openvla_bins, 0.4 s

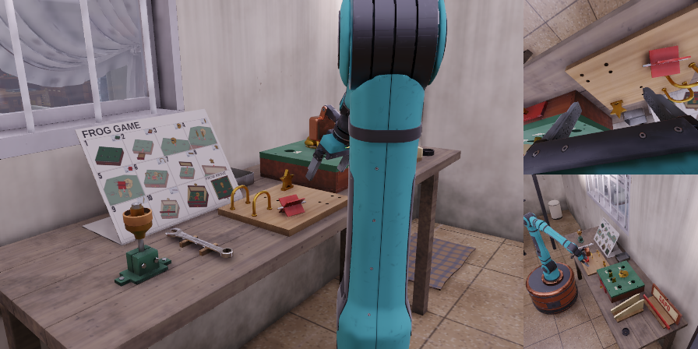R 178 -10 1216, -28 72 64, -80 20 -57, 110. Base. Camera 1224, -3 -96 -28

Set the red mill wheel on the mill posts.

84 155 85 128 137 130 255 128 128 128
